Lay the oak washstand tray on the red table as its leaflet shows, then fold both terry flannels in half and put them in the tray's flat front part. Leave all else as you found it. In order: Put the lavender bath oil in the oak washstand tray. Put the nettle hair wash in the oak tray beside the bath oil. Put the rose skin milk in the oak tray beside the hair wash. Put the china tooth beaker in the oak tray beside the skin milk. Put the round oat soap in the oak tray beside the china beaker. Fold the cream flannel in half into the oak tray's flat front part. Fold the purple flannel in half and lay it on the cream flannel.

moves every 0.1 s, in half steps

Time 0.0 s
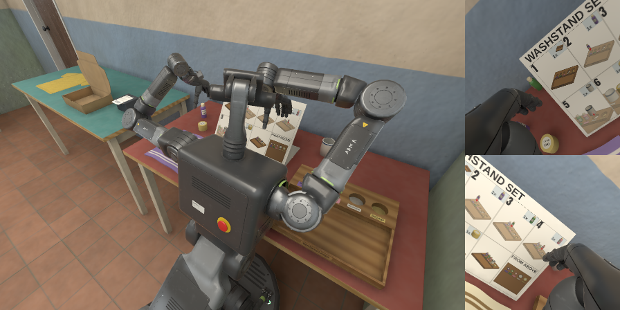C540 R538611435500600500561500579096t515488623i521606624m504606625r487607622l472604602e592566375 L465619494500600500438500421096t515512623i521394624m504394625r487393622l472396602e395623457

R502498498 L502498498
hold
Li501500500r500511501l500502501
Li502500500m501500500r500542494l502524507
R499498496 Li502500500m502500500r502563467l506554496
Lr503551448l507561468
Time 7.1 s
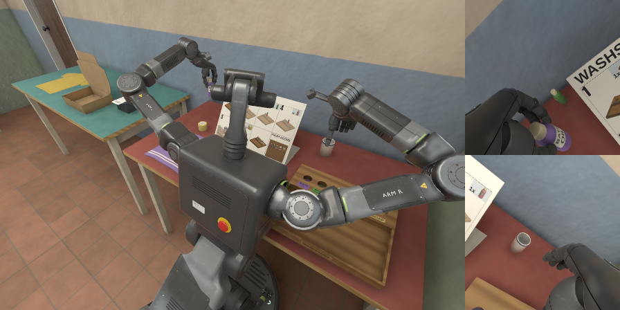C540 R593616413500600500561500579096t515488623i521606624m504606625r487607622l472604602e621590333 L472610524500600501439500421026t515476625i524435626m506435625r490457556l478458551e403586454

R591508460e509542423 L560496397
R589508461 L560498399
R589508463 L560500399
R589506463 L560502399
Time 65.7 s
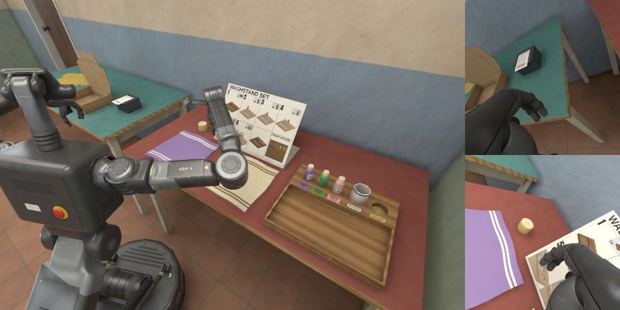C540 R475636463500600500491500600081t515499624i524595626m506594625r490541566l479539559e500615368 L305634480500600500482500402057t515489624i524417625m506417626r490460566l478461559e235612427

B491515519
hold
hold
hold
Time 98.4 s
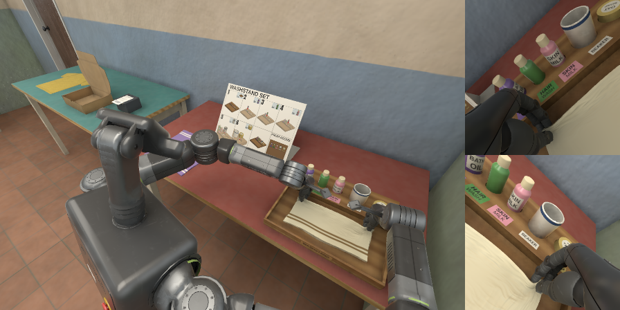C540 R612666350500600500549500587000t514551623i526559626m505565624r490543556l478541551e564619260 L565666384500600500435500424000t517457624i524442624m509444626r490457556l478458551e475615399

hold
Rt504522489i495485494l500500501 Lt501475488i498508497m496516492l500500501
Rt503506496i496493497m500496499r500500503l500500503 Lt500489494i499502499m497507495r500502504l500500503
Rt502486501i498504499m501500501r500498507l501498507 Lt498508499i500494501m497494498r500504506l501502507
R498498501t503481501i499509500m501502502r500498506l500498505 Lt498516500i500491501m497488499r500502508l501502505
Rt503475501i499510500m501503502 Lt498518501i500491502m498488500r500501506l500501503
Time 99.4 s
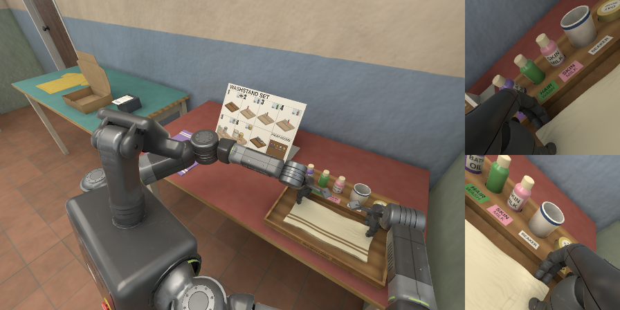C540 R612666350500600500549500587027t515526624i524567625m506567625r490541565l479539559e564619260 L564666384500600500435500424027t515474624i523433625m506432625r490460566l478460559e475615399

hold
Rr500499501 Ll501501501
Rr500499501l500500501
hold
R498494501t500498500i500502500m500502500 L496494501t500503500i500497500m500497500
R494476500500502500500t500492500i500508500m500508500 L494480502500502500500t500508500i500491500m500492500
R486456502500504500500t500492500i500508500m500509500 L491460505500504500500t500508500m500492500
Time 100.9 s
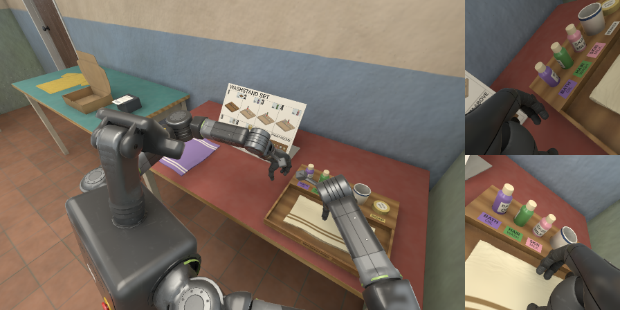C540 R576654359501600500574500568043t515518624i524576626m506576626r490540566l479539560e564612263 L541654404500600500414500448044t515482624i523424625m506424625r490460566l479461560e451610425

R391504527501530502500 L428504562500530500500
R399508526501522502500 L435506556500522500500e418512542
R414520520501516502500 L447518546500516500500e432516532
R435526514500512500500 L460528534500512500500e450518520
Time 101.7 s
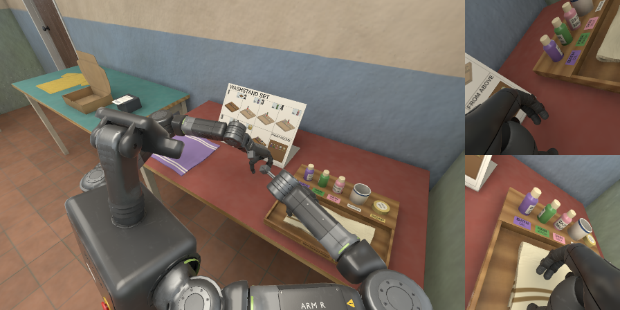C540 R554659365500600500584500554043t515518624i524576626m506576626r490540566l479539560e566611279 L527659417500600500407500464044t515482624i523424625m506424625r490460566l479461560e430615436

hold
B500502502
B501510509
B502522520
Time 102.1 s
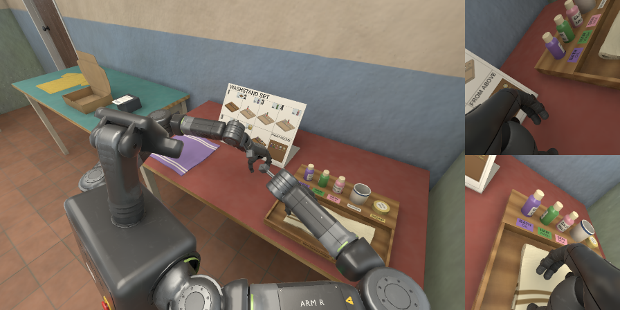C540 R553659367500600500583500555043t515518624i524576626m506576626r490540566l479539560e566611281 L526659418500600501407500463044t515482624i523424625m506424625r490460566l479461560e428615437

R493496504 B502535532
B502546543
B502555551
B503561556
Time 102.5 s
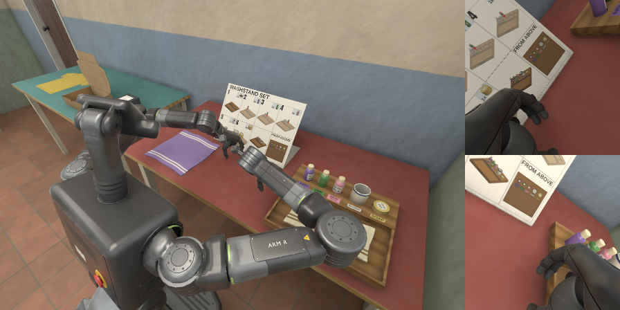C540 R528659399500600500575500566043t515518624i524576626m506576626r490540566l479539560e555611311 L494659446500600500413500450044t515482624i523424625m506424625r490460566l479461560e399615448

R498498498500502500500 B502564559
B502566561
R500498496 B502565561
B502561558
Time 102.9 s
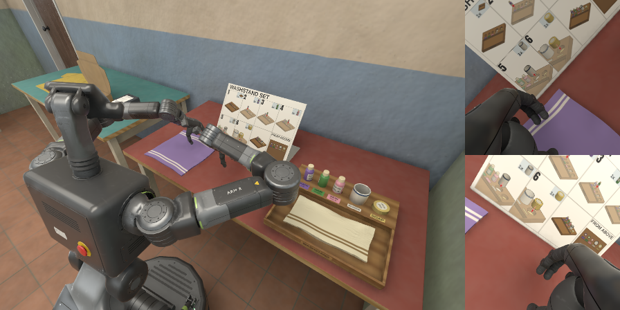C540 R490659433500600500562500578043t515518624i524576626m506576626r490540566l479539560e533611351 L448659474500600500424500436044t515482624i523424625m506424625r490460566l479461560e356615459

B502555552
B502548545
B502538535
B502526524
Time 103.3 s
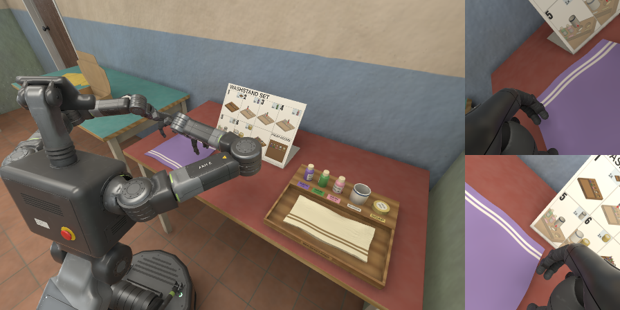C540 R460659453501600500552500585043t515518624i524576626m506576626r490540566l479539560e511611379 L414659488501600500432501427044t515482624i523424625m506424625r490460566l479461560e321615462

B501513512
hold
hold
hold
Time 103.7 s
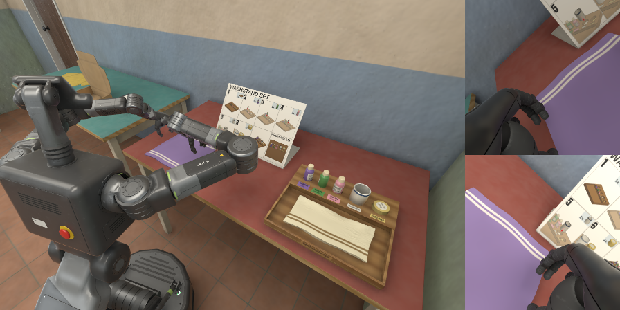C540 R459659454500600500551500586043t515518624i524576626m506576626r490540566l479539560e508611383 L412659488500600500433500426044t515482624i523424625m506424625r490460566l479461560e316615462

hold
hold
hold
hold
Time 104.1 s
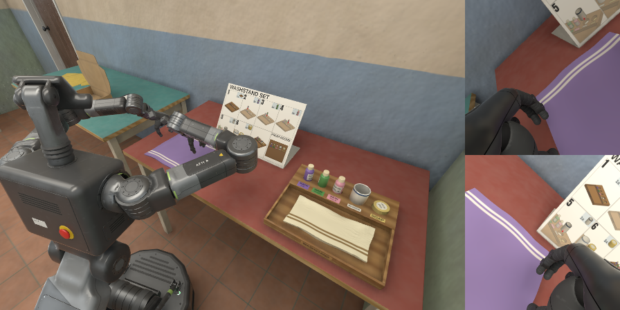C540 R458659454500600500551500586043t515518624i524576626m506576626r490540566l479539560e507611383 L411659489500600500433500426044t515482624i523424625m506424625r490460566l479461560e316615462

hold
R501518496 L502518498
R501540496500502500500 L504540499500502500500
R501554496 L504554499
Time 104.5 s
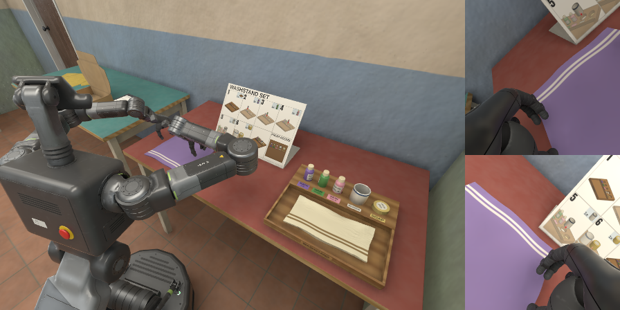C540 R458665454500600500552500585043t515518624i524576626m506576626r490540566l479539560e508614383 L412664489500600500432500426044t515482624i523424625m506424625r490460566l479461560e316618462

R500548498 L502550500500502500500
R498540498 L500540498
R498528498 L498528498
R498514498 L498512498
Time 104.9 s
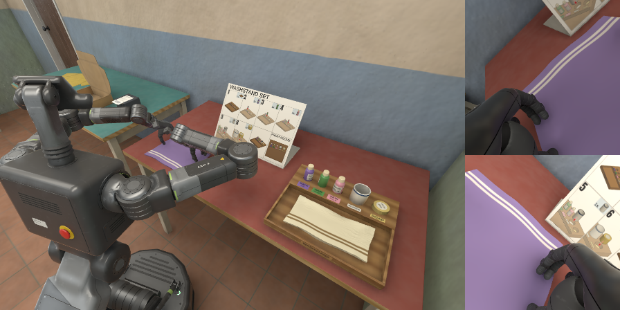C540 R459672454500600500552500585043t515518624i524576625m506576625r490540566l479539560e508618383 L412672489500600500432500427044t515482624i523424625m506424625r490460566l479461560e317622462

L498504498
hold
Lt500501500
hold
Rt500505500i500495500m500495500 Lt500495500i500504500m500504500
R497500495 L497502495
Ri500495500m500495500 L495502493i500504500m500504500
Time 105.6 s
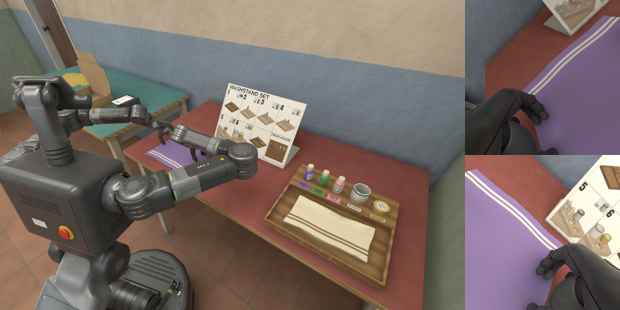C540 R459672454500600500552500585040t515519624i524574626m506575626r490540566l479539560e508618383 L412672489500600500432500427041t515481624i523425625m506426625r490460566l479461560e316623462

R495502493t500505500i500494500m500494500 Lt500495500i500504500m500505500
R495502493t500505500i500494500m500494500 L495502493i500505500
R495500493i500493500m500494500 L493502493t501495500m500505500
R495502493t500505500i500493500m500493499 L493502493t501495500i500505500m500505500
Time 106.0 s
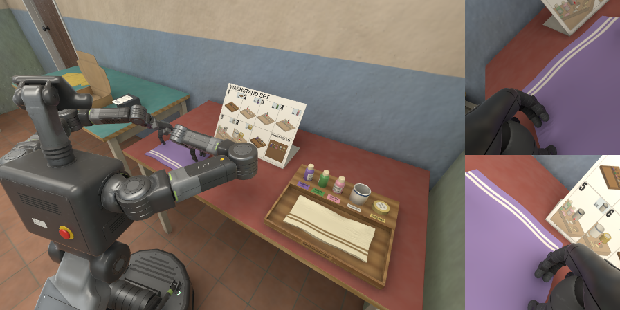C540 R458672453500600501552500585032t515522625i524568626m507571626r490540566l479539560e508618383 L412672488500600501432500427034t514477624i524428626m506429625r490460566l479461560e316623462

R493502493t500506500i500493500m500493499 Lt501495500i500505500m500505500
R493502493t500506500i500492499m500493499 L495502493t501495500i500506500m500505500
R493502493t500506499i500491499m500494499 L493502493t501494500i500506500m500506500
R495500493t501507499i499492499m500494499 L493502493t501494500i500507500m500506500
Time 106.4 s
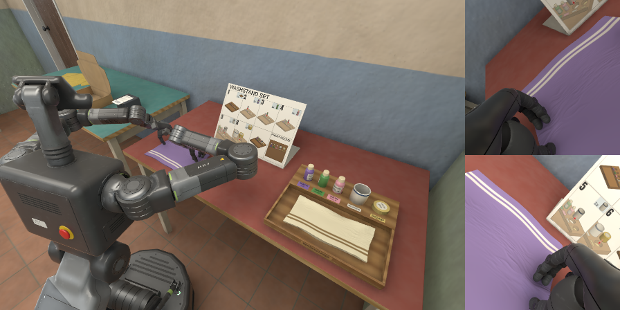C540 R457672452500600500552500585021t514527625i524561626m507564625r490540566l479539560e508618383 L411672487500600501432500427025t514473625i524432626m506434626r490460566l479461560e315623462

R495500493i499493500m500495500 L493502493t501494499i500508499m500506499
R495500493t501505500i499492499m500495500 Lt501494499i500508499m500507499
R495500493t500504500i500491499m500495500 L495502493t501494499i500508499m500507499
R494502491t500504500i500497498m499494499 L493502493i499507500
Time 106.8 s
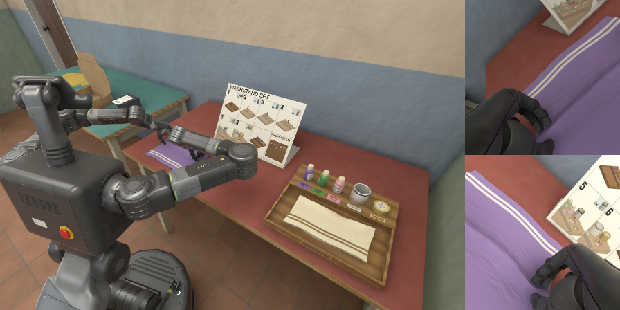C540 R457672452500600501552500585010t515532624i525556627m507559626r490540566l479539560e508618383 L411672487500600501432501427014t515468624i524438626m506441626r490460566l479461560e315623462

Rt500505500m499494500e500494502 L493502493t500496500i499502499m500506499
R495502493t500505500i499500499m500495500 L493502493t500496500m500505500e498496500
Rt500505500m500494500 Lt500496500m500505500e498494500
Rt500506500i499500500m500499499 Lt500496500m500505500
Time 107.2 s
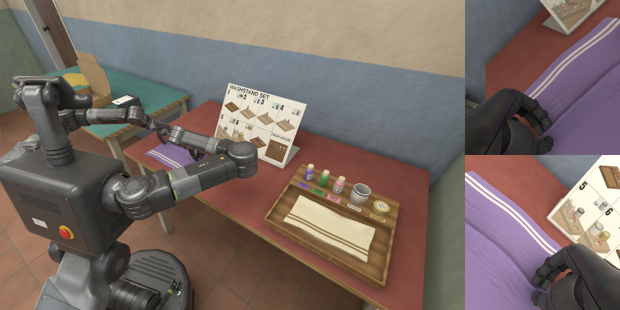C540 R456672451500600501552499585005t515536625i524556626m507556627r490540566l479539560e508617383 L410672486500600500432501427007t515464624i524439625m506445626r490460566l479461560e314622462

Rt500507500 Lt500495500i500501500m500506499
R497502495t500505499i500498500m500496498 Li500499500m500502499
Rt501513495i499493498m499490496r500500499l500500499 Lt500494499
Rt503523489i497487495m499484493r500500497l500500497 Lt501492497i500503499m499507497
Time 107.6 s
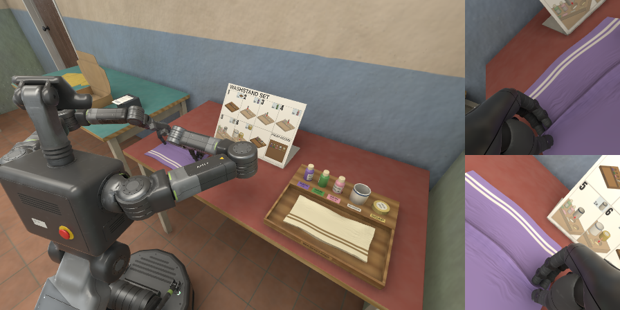C540 R456672451500600500552500585003t515538625i524555626m507557627r490540566l478539560e508617383 L410672486500600500432500427006t515462625i524439625m507445627r490460566l479461560e314622462

Rt504531485i496485493m498481491l501500497 Lt502483494i499509498m499512495r500499498l500500498
Ri497486494r500500497 Lt503473488i498513496m498517492r500500497
Rr500500497l501501498 Lt504471487i498512496m498518491l501500497
Rt504530486l501500498 Li498510496r500500497
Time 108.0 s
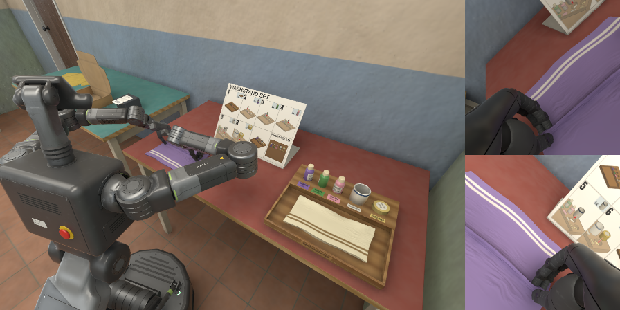C540 R456672451500600500552500585001t515538625i524553625m508555626r490540562l479540556e508617383 L410672486500600500432500427001t516460624i523444624m509445627r490460563l479461558e314622462

Rr500500497l500500498 Lr500500497l501499497
R498500498r500500497l500500498 Lr500500497
R498494498l500500498 L498494498r500500497l500500498
R498484498r500501497l500501498 L496486497r500500497l500500498
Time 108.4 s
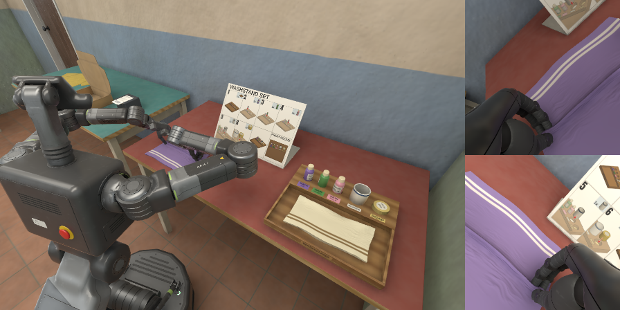C540 R456672451500600500552500585001t515538625i524553625m508555626r490540559l479540554e508617383 L410672486500600500432500427000t516460624i523444624m507446627r490460560l479460555e314622462

R498470498l500501498 L498472498l500500498
R498458498 L498456500r500499498l500499498
R498450498r499501499l500501499 L498450500
R498450498l500501499 L498452500r499499499l500499499
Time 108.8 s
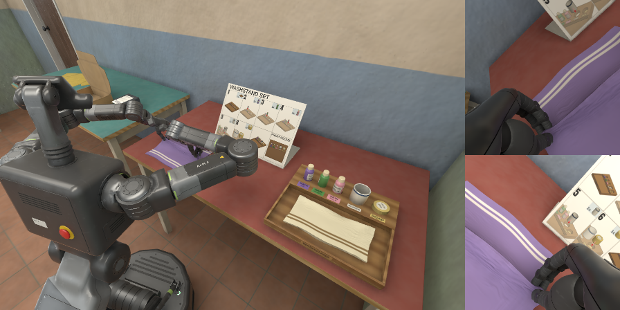C540 R456665451500600500552500585001t515538625i524553625m508555626r490541557l478541552e508614383 L410664486500600500432500427000t516460624i523444624m507446627r491459558l479460552e314618462

R498466498r499501499 L498466500r499499499l500499499
R498484500r500502499
Lr500499499l500499499
L498498498r500498499
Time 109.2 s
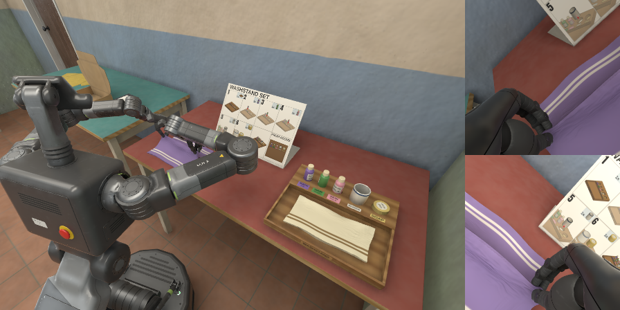C540 R456660451500600500552500585001t515538625i524553625m508555626r490543556l478542551e508612383 L410660486500600500432500427000t516460624i523444624m507446627r490458557l478459551e314617462

hold
R498492498 L498490498
R498470498 L498470500
R498444498 L498444500e502468498
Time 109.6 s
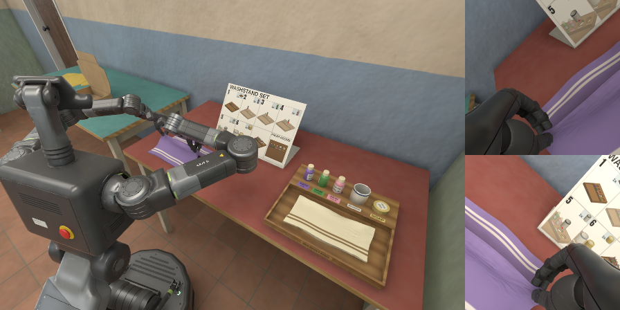C540 R456657451500600500552500585001t515538625i524553625m508555626r490543556l478542551e508611383 L410657486500600500432500427000t516460624i523444624m507446627r490457556l478458551e314616462

R498422498 L498422498e505456497
R498408498 L498408498e509452496
R500398498 L498398498
R498400500e490452500 L498400500
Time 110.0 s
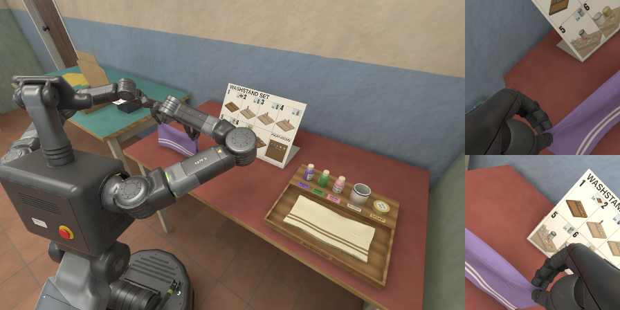C540 R456638451500600500552500585001t515538625i524553625m508555626r490543556l478542551e506604382 L410638486500600500432500427000t516460624i523444624m507446627r490457556l478458551e315606461

R498412500 L498412500
R498432498 L498432500
R498460498 L498460498
hold
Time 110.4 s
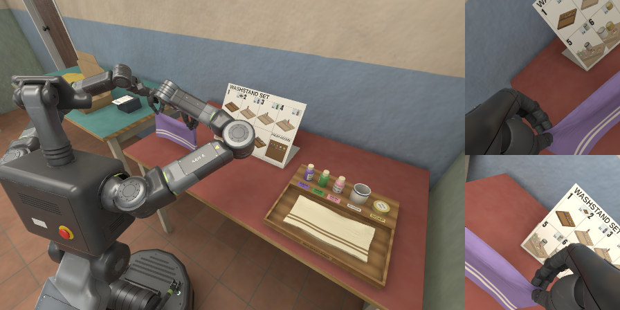C540 R456627450500600500552500585001t515538625i524553625m508555626r490543556l478542551e505597382 L410627486500600500432500427000t516460624i523444624m507446627r490457556l478458551e317600460

hold
hold
hold
hold
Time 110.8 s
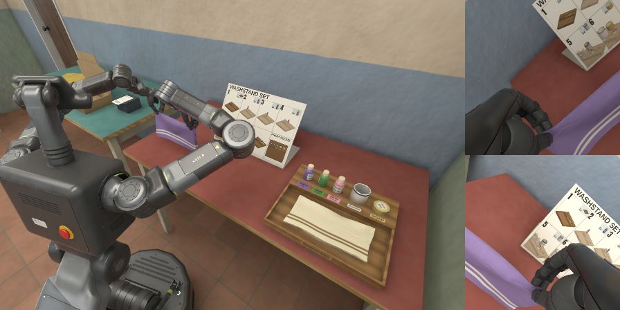C540 R456627451500600500552500585001t515538625i524553625m508555626r490543556l478542551e504597383 L410627486500600500432500427000t516460624i523444624m507446627r490457556l478458551e317600460

B500499499
B501494493
R500498498 B503484481
B506471468
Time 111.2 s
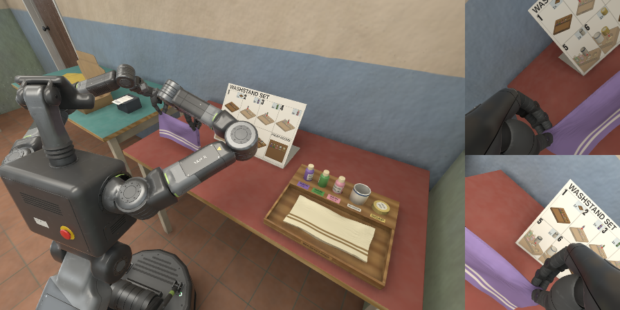C540 R462626447501600500555500583001t515538625i524553625m508555626r490543556l478542551e508597379 L417627484501600500429500429000t516460624i523444624m507446627r490457556l478458551e322600461

B507460456
B508452446
B509444437
Li498510496 B510439432
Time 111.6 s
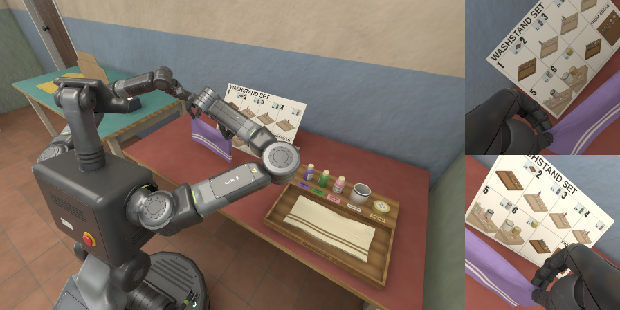C540 R500627428500600500568500573001t515538625i524553625m508555626r490543556l478542551e531597355 L462627471500600500419500442000t516460624i523444624m507446627r490457556l478458551e360600465

B509435427
B509434425
L500496496 B509434425
B509437429
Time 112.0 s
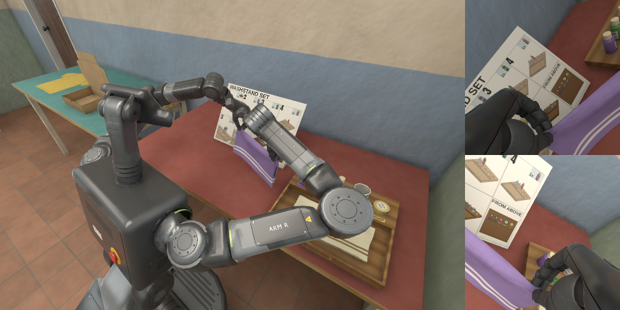C540 R542627393500600500582500557000t515538625i524552625m508555627r490543556l478542551e556597316 L514627444500600500408500461000t516460624i523444624m507446627r490457556l478458551e412600460

B509442435
B508449443
B507458452
B505468463
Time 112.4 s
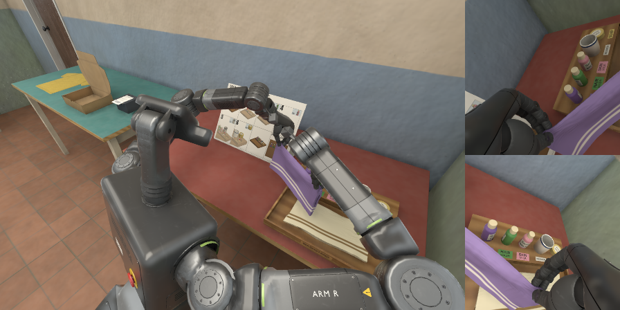C540 R568627362500600500590500543000t514538625i524552625m508555627r490543556l478542551e570597282 L548627416500600501403500476000t517459624i523444624m507446627r490457556l478458551e453600447

B504479476
B502490489
hold
hold
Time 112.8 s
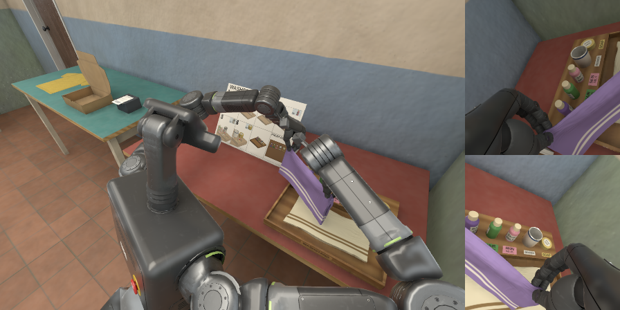C540 R571627356500600500592500540000t514538625i524552625m508555627r490543556l478542551e572597273 L553627411500600500402500479000t517459624i523444624m507446627r490457556l478458551e463600443

hold
hold
hold
hold
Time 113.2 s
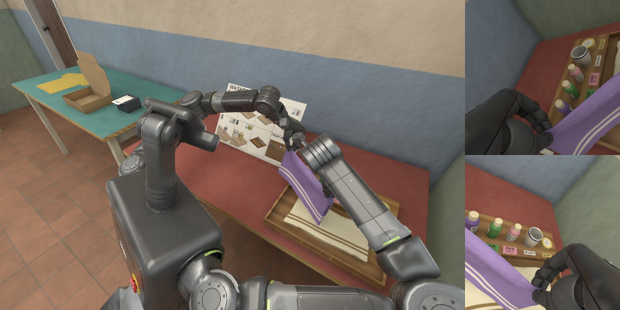C540 R571627356500600500592500540000t514538625i524552625m508555627r490543556l478542551e572597272 L554627411500600500402500479000t517459624i523444624m507446627r490457556l478458551e463600443

hold
hold
hold
hold
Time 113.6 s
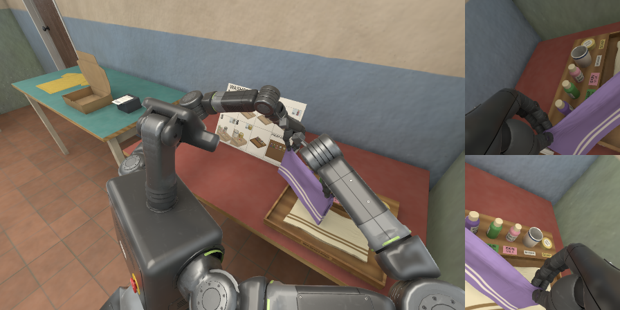C540 R571627356500600500592500540000t514538625i524552625m508555627r490543556l478542551e572597272 L554627411500600500402500479000t517459624i523444624m507446627r490457556l478458551e463600443

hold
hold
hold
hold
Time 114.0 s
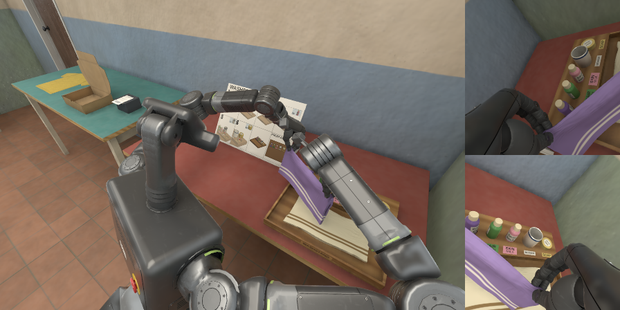C540 R571627356500600500592500540000t514538625i524552625m508555627r490543556l478542551e572597272 L554627411500600500402500479000t517459624i523444624m507446627r490457556l478458551e463600443

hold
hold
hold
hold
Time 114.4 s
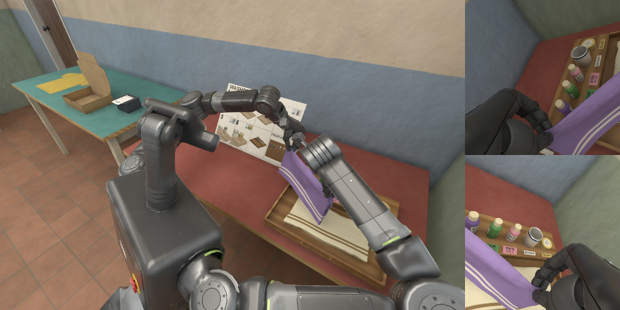C540 R571627356500600500592500540000t514538625i524552625m508555627r490543556l478542551e572597272 L554627411500600500402500479000t517459624i523444624m507446627r490457556l478458551e463600443

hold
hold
R504496489500496500500 L494498487500496500500
R512496477500490500500 L491498471499490498500
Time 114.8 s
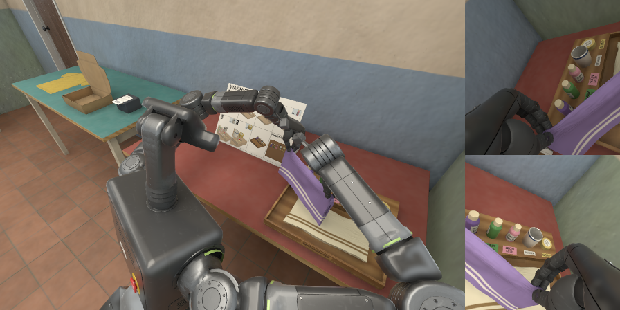C540 R572627355500600500591500542000t514538625i524552625m508555627r490543556l478542551e572597272 L553627410500600500403500477000t517459624i523444624m507446627r490457556l478458551e463600443

R519496465500484500500 L488496453499484498500
R522496457500480500500 L485494443500480500500
R525496454500478500500 L484494435501478502500
R527494453500476500500 L485496432500476500500
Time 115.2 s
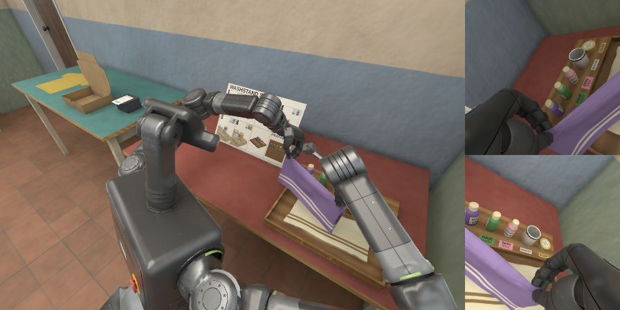C540 R577626346500600500584500554000t515538625i524552625m508555627r490543556l478542551e571602260 L551626398500600500407500464000t516459624i523444624m507446627r490457556l478458551e467596440

R528494455500476500500 L484496430500474500500
R526494455500476500500 L484496430500476500500
R527494457500476500500 L485494428500476500500e541468455
R525494458500474500500 L485494428500476500500e541466449
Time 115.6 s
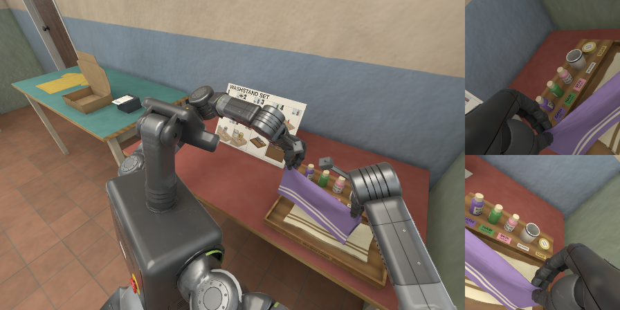C540 R583626337500600500573500568000t515538625i524553625m508555626r490543556l478542551e567606249 L548626383501600500415500448000t516459624i523444624m507446627r490457556l478458551e475591432

R523494459502476499500 L485494428500474500500e543468444
R523496459500476500500 L485496428501476502500e537460437
R523496468499476498500 L486496434500476500500e527448433
R520496476499474498500 L486496440500476500500e520446432
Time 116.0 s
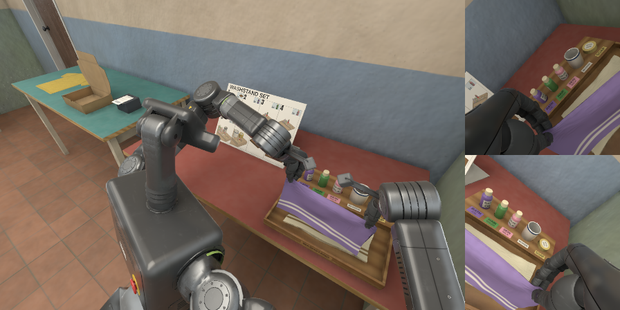C540 R588626330500600500561500579000t515538625i524553625m508554626r490543556l478542551e563610241 L546626369500600500425501434000t516459624i523444624m507446627r490457556l478458551e482582420

R517496484500474500500 L485496447500474500500e515452436
R517500488500476500500 L487502451498476501500e516466442
R519522483500486500500 L497522460498484501500e520484452
R520546482500494500500 L511546471e525506467
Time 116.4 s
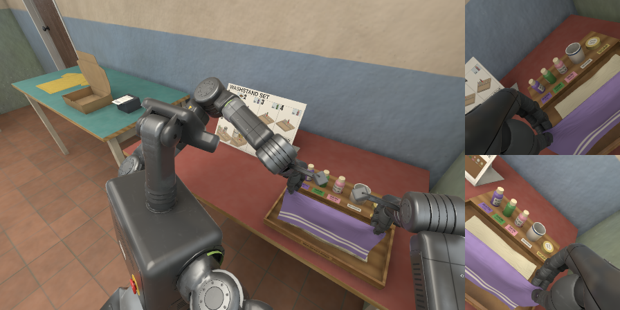C540 R592628326500600500549500587000t515538625i524553625m508554626r490543556l478542551e562612238 L545628360500600500435500424000t516459624i523444624m507446627r490457556l478458551e485575408

R527562506 L526562504
R532568536 L534568537
R535568559 L538568560e513552534
R537566562 L538566564e513562538
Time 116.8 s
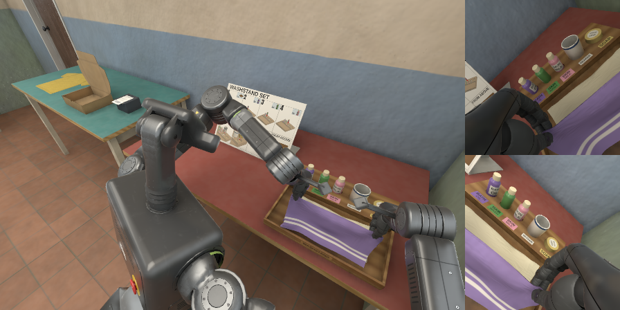C540 R600643334499600499549501587000t515538625i524553625m508554626r490543556l478542551e563615240 L552643367499600500435499424000t516459624i523444624m507446627r490457556l478458551e489582410

R538564560e526510543 L537564558e511564534
R538564555e524510544 L536564556
R537562553e524514548 L536564556
R535558552e522514549 L535558552
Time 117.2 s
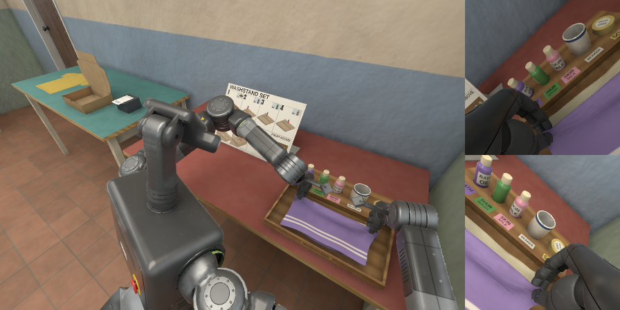C540 R608656345499600500549501587000t515538625i524553625m508554626r490543556l478542551e569617250 L561656378499600500435499424000t516459624i523444624m507446627r490457556l478458551e490593417

R529548544 L527548545
R519534533 L519534533
R510514517 L510516517
R501504506 L501504506
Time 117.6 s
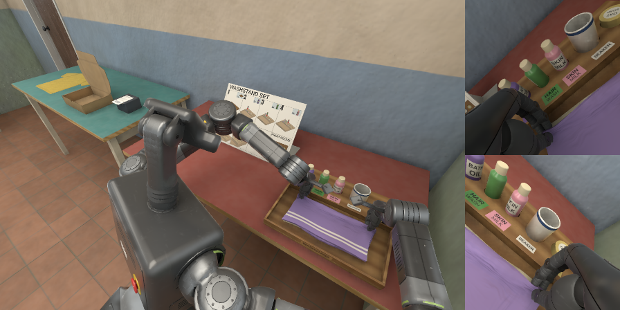C540 R612663351499600500549501587000t515538625i524553625m508554626r490543556l478542551e572619257 L565663384499600500435499424000t516459624i523444624m507446627r490457556l478458551e491599419

hold
hold
hold
Rt503527488i497490495m497486492r500500501l500500501 Lt502476489i499508497m498515492r500500501l500500501
Rt501512494i499500498m498497496r500499502 Lt501490495i500500499m499504495r500501502l500500503
